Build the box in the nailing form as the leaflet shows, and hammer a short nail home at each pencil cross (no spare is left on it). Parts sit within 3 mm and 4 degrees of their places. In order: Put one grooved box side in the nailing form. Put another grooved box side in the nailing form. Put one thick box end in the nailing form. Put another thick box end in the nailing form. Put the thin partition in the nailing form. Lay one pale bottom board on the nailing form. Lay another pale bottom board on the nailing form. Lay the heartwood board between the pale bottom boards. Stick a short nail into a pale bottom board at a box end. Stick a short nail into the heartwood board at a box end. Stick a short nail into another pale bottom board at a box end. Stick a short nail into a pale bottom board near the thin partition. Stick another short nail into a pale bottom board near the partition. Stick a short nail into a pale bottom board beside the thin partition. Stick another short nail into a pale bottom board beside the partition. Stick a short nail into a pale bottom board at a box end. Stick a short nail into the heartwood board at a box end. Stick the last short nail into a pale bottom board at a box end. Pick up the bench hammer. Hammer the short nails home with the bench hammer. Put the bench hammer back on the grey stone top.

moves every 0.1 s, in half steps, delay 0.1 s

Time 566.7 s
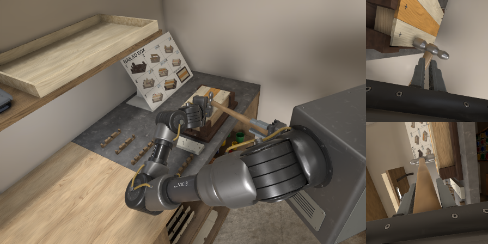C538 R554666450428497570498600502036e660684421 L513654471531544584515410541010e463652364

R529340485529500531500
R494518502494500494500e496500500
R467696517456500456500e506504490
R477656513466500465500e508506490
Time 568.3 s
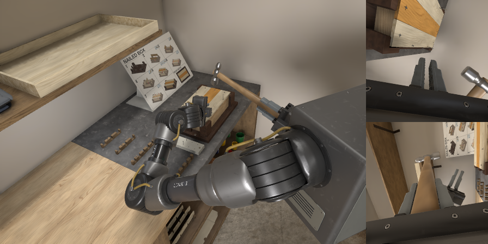C538 R560638447429473565480596519032e658683424 L513655471531544584515410541010e463652365

R481662519466502465500e512504491
R510462498511502512500e502500500
R527346481527500527500e488498505
R525340481529500531500e482496509
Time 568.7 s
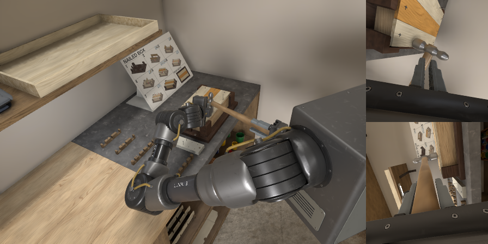C538 R556662450426493567495600505032e662683424 L513655471531544584515410541010e463652365

R496516502494500494500e498500500
R471698521456500454500e508502496
R481654519466500465500e510504494
R508462500511502512500e502500502
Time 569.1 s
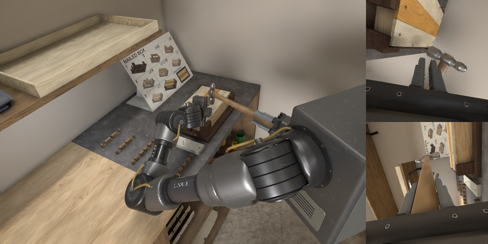C538 R557654449426488567492599509032e661683424 L513654471531544584515410541010e463652365

R527346481527500527500e488498505
R527338481529500531500e482494509
R498516500494500492500e498500500
R471698521456500454500e508502494
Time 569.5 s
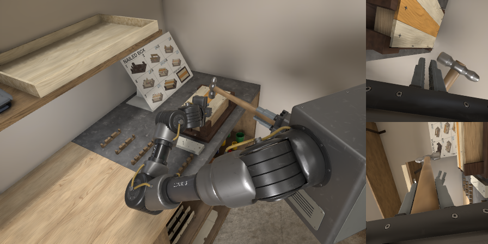C538 R558645448427479565485598515032e660682425 L513655472531544584515410541010e463652365

R481654519466502465500e510504492
R508464500508502510500e502498502
R527348483527500527500e488498505
R527340483529500531500e484496511
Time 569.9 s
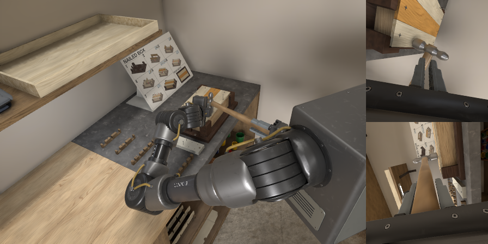C538 R556662450426493567495600505032e662683425 L513655472531544584515410541010e463652364

R498516502494500494500e498500500
R471698521456500454500e508502494
R481654517466500465500e510504492
R508464500511502512500e502500500
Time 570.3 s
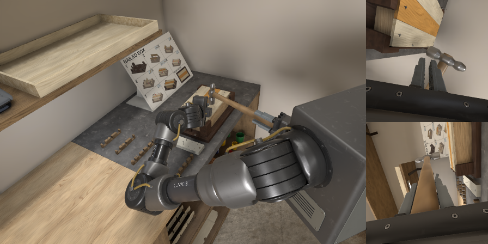C538 R556661450426498567499600502032e661683425 L513655471531544584515410541010e463652365

R527350483527500527500e488496507
R527340483529500531500e482494511
R496520502494500492500e498500500
R471698521456500454500e508502494
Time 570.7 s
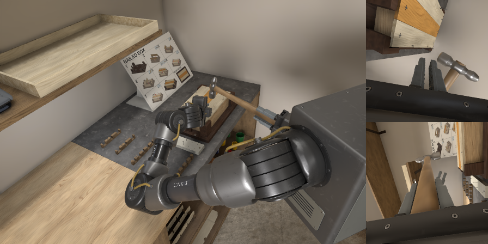C538 R559646449427479566485598515032e661682426 L513655472531544584515410541010e463652365

R479656517466502465500e508504492
R510466498508502510500e502498502
R527350483527500527500e490498506
R527340483529500531500e486496511
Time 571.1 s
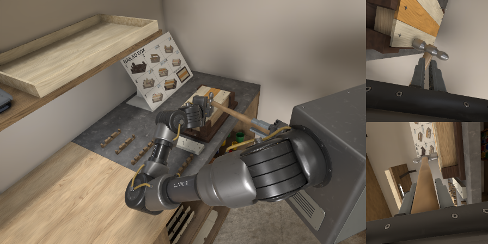C538 R556662450426493567495600505032e662682425 L513655472531544584515410541010e463652364

R496518502494500494500
R469700523456500454500e510502494
R481656517468500465500e512502495
R510464500511500512500e502496506
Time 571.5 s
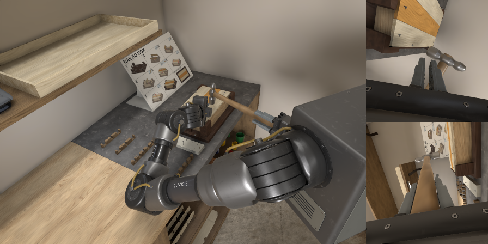C538 R556662450426498567499600502032e661683425 L513655471531544584515410541010e463652365

R527350483527500527500e490496506
R531316479534500537500e481492515
R521370481527500529500
R512442491
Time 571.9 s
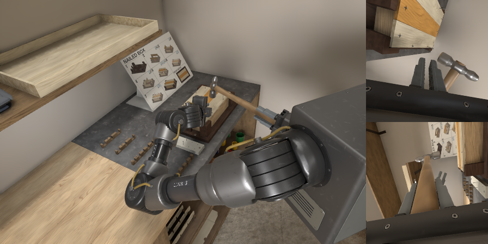C538 R558649449427482566487598513032e661682426 L513655472531544584515410541010e463652365

R502488500
hold
hold
R496496494
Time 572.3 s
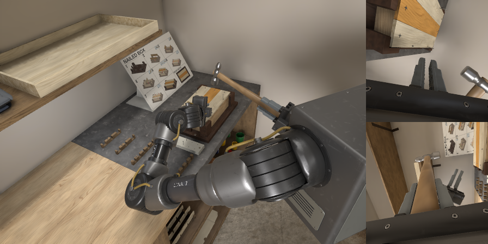C538 R560638448429472564480596519032e659682427 L513655472531544584515410541010e463652365

R490520494500500498500
R468646511471498469500e511506487
R459754528447500444500e518504491
R481664519466500465500e516502495
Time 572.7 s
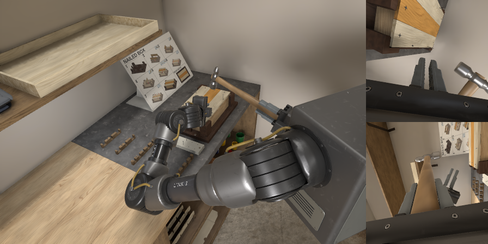C538 R558645448427481565486598513032e659682426 L513655471531544584515410541010e463652365

R512460497513502511500e504498502
R529346481527500527500e488498505
R525338481527500531500e482496509
R496516502494500494500e498500500
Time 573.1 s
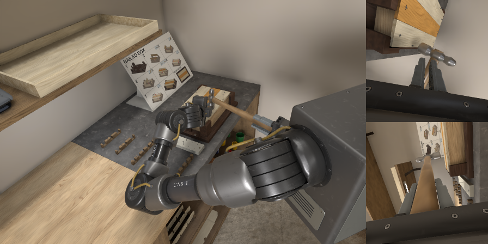C538 R557654449426487566491599510032e661682426 L513655472531544584515410541010e463652365

R471698523456500454500e510502496
R483658519468502465500e512502493
R510462500508502510500e500500502
R527348483527500527500e488498505
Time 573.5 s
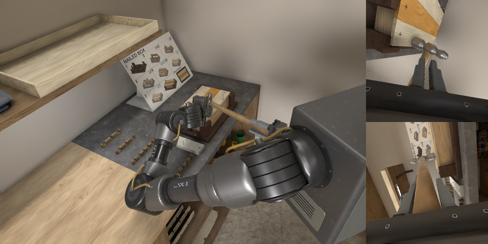C538 R555666450425497567498600502036e662682426 L513655471531544584515410541010e463652365

R525336483527500531500e482496511
R496518502494500494500e498500500
R471696523456500454500e508500496
R481658519466500463500e512502493
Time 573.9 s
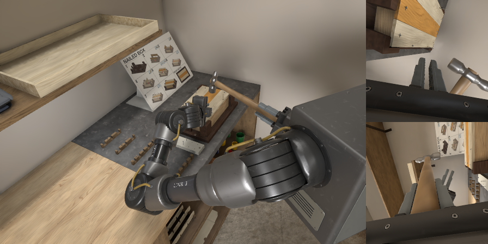C538 R558646448427480565486598513032e660682427 L513654471531544584515410541010e463652365

R510466500508500510500e502498502
R527350481527500529500e488498505
R525342481529502531500e482496509
R496518502494500494500e498500500
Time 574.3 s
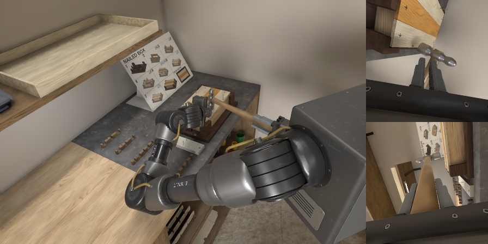C538 R557654449426487566491599509032e661682426 L513655472531544584515410541010e463652365

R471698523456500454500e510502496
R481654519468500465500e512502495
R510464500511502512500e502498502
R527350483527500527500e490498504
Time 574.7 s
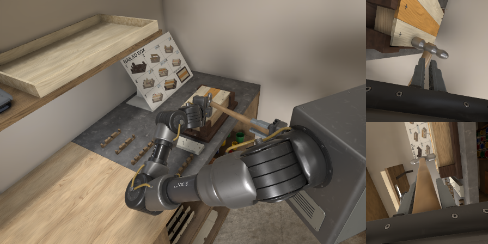C538 R555666450425497567498600502036e662682426 L513654471531544584515410541010e463652365

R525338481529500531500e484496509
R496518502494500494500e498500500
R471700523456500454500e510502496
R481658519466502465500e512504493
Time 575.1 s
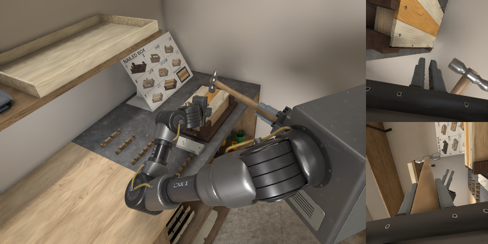C538 R558646448427480565486598513032e660681427 L513655471531544584515410541010e463652365

R510462498508502510500e502498502
R527350483527500527500e490498506
R525340483529500531500e484496511
R496520502494500494500e500500502
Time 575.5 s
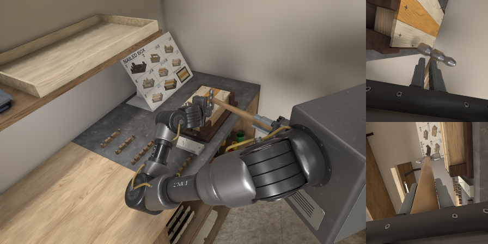C538 R557654449426487566491599509032e661682427 L513655472531544584515410541010e463652365

R471700523456500454500e510500496
R481658519466500463500e512502493
R510464500508502510500e502500502
R527348481527500527500e488498505
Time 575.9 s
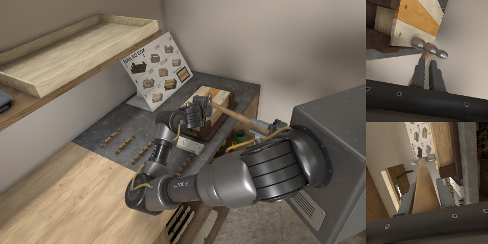C538 R555667451425497567498600502036e662681427 L513655471531544584515410541010e463652364

R529316479534500537500e481494513
R521368483527500529500e485494513
R512440491
R502490498
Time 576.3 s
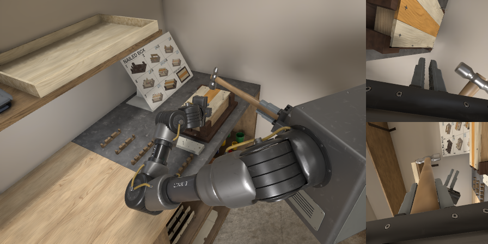C538 R560639448428472564480596520032e660681429 L513655471531544584515410541010e463652365

hold
hold
R500494498504504506500
R494514500500506502500e497516466
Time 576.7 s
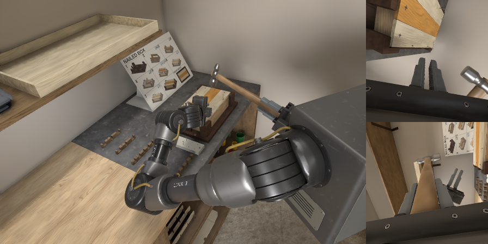C538 R560638447428472564480596519032e659681428 L513655472531544584515410541010e463652365

R477620513477506477500
R459742526450502448500
R473696519458500458500
R502516504500500502500e506500502
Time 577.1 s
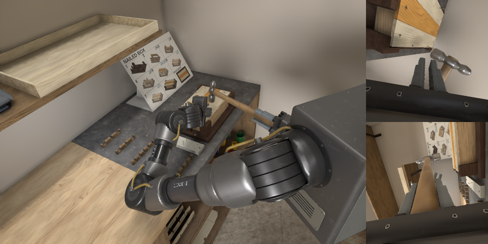C538 R557651449428487568491599509032e660684421 L513655471531544584515410541010e463652364

R525382487523500521500e494498510
R531318481533500533500e483494517
R508430492511500512500e488496507
R475648513466500465500e504500496
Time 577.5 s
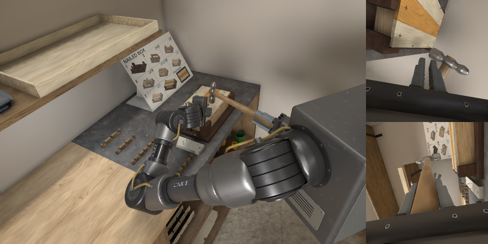C538 R558649449429481568487598513032e660684422 L513655472531544584515410541010e463652365

R471700519456500456500
R498542508492500492500
R524386489521500521500e498498506
R533318481533500533500e483496515
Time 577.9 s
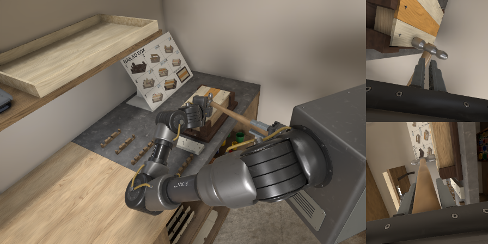C538 R555665450427495569496600503032e661684421 L513655471531544584515410541010e463652364

R510432492511500512500e488498507
R475650515466500465500e504502496
R471698521458500456500
R498540506494502492500
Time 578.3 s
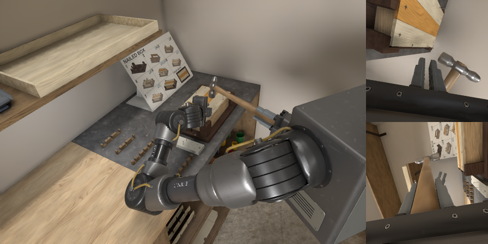C538 R558649448428482568487598512032e659684422 L513655471531544584515410541010e463652365

R523386487519500519500e494498504
R531318481531500533500e481494515
R510430494511500512500e490496508
R475652515466500463500e504502494
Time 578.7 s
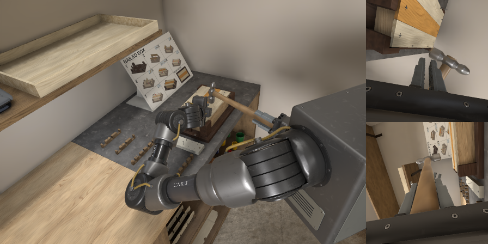C538 R558648448429481567486598513032e660684423 L513655472531544584515410541010e463652365

R471698521458500456500
R498542506494502492500
R524386489521500521500e496498506
R531316481532500535500e483494515
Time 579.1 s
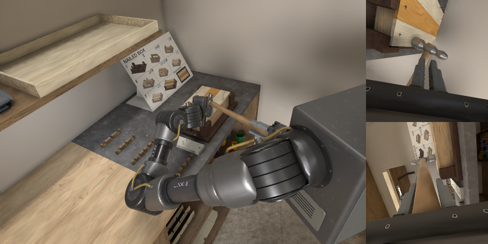C538 R555665450428494569496600504032e661684422 L513655471531544584515410541010e463652364

R510428494511500514500e490496510
R475648515466500465500e504502496
R471696519458500454500
R498540506492502490500
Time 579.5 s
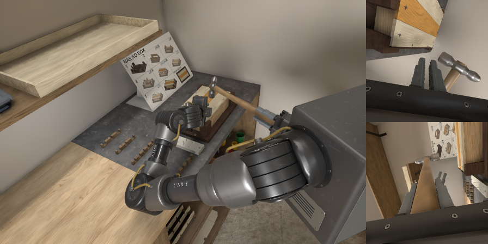C538 R556656449428490568493600507032e659684422 L513655471531544584515410541010e463652365

R523386487523500521500e498498504
R533320481534500535500e487492517
R512432493513500513500e492494510
R475650515466500465500e504502496
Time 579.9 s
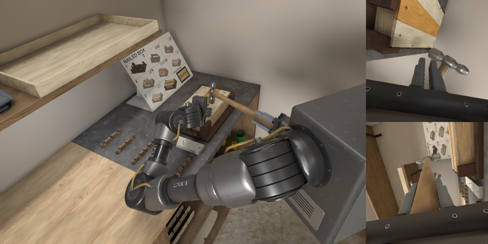C538 R558649449429481568487598513032e659684423 L513655472531544584515410541010e463652365

R471696521458500456500
R498540506492500492500
R523386487521500521500e498498504
R531314481534500535500e483494515
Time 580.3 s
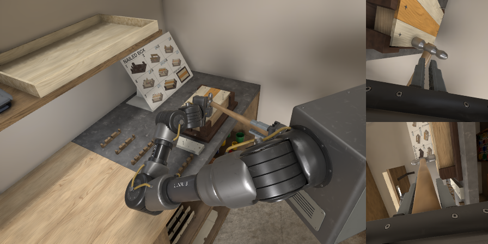C538 R555665450427495569496600504032e661684422 L513655471531544584515410541010e463652365

R527332483534500535500e479492519
R517410487521500521500e491494512
R506472496
hold
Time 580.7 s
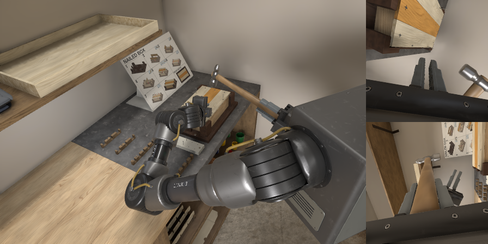C538 R560638447430472566480596520032e658683424 L513655471531544584515410541010e463652365

hold
R475646515471500469500e513506483
R459762524443500442500e517508481
R477686517460502460500e513508483
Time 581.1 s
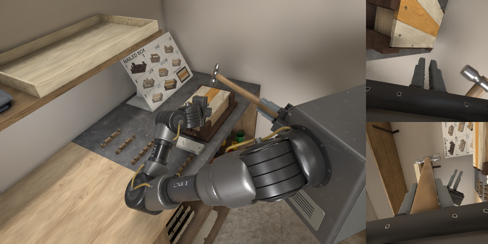C538 R558643448429477567483597515032e658683424 L513655471531544584515410541010e463652365

R512460497509502512500
R529348485527500527500e490498506
R529336483529500529500e483494513
R496514500494500492500e494498502
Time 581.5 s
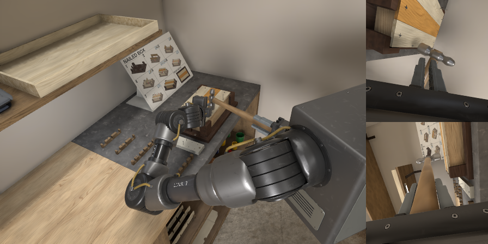C538 R557655449428487568490599509032e660684422 L513655472531544584515410541010e463652365

R469696517456500454500e506502492
R477656515466500465500e510504492
R508464500509500512500e502500502
R529348485527500527500e490498508
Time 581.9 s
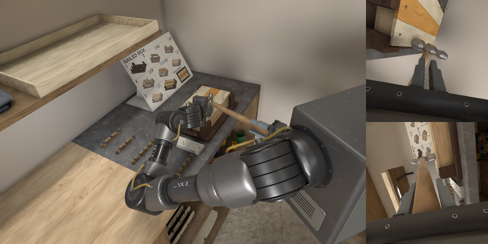C538 R555667450428498569498600501036e660684422 L513655471531544584515410541010e463652364

R527338485529502531500e483494513
R496518500494500494500e496498498
R467698517456500454500e508504492
R479654515466500465500e510506492
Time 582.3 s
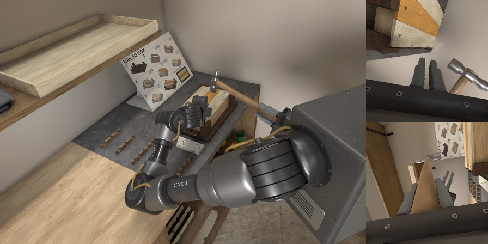C538 R558647448429481568486598513032e659683423 L513654471531544584515410541010e463652365

R510462500510500510500e502500502
R529348485527500527500e492496508
R527338485529500531500e485494513
R494518500494500494500e496498500
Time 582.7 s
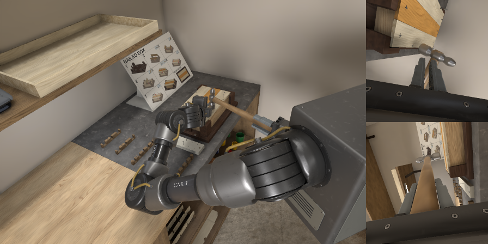C538 R557654449428487568490599509032e660684423 L513655472531544584515410541010e463652365

R467698517456500454500e506504492
R479652515466500465500e510504492
R510462498508500510500e502500502
R529348483527500527500e492498508
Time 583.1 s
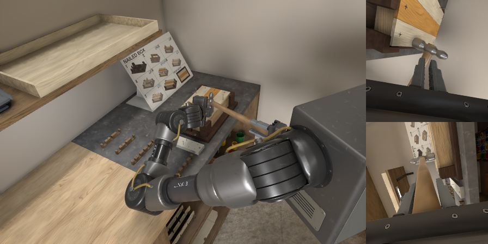C538 R555667450428498569498600501036e660684423 L513655471531544584515410541010e463652364

R527340485529500531500e484494511
R496518500494500494500e498500500
R467698517456500454500e508504492
R479654515468500465500e508504492
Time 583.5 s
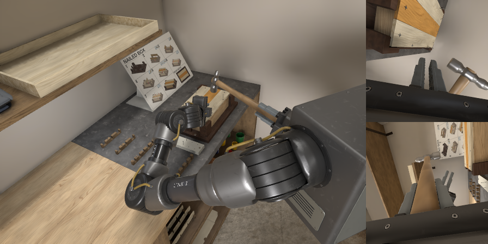C538 R558647448429481568486598512032e659683424 L513654471531544584515410541010e463652365

R508464500510500510500e502498502
R529348485527500529500e497506488
R529338485529500531500e491506486
R496518500494500494500e503508480
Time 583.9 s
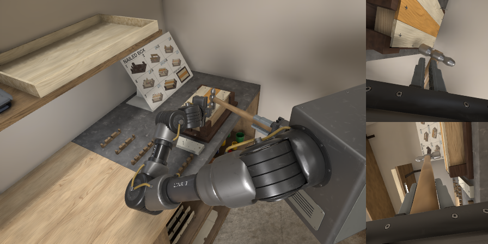C538 R557654449428487568490599509032e660684422 L513655472531544584515410541010e463652365

R469698517458500454500e507506486
R477658515466500465500e508504490
R508464500508502510500e502500502
R529348483527500527500e490496508
